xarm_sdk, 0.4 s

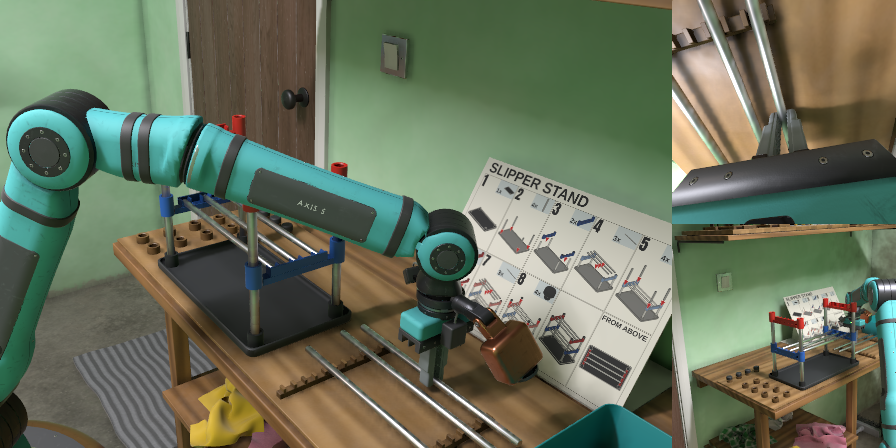R 796 -262 31, -1 0 -100, 93 37 0, 11. Base. Camera 428 -1048 671, 23 88 -41, 97 -25 2
arm.set_servo_cartesian([795.9, -262.3, 31.2, -179.8, -0.3, 111.4])
arm.set_gripper_position(83)
base.move(0.0, 0.0, 0.0)

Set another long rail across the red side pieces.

arm.set_servo_cartesian([798.1, -256.8, 76.1, -180.2, -0.3, 111.4])
arm.set_gripper_position(3)
base.move(0.1, 0.0, 0.0)
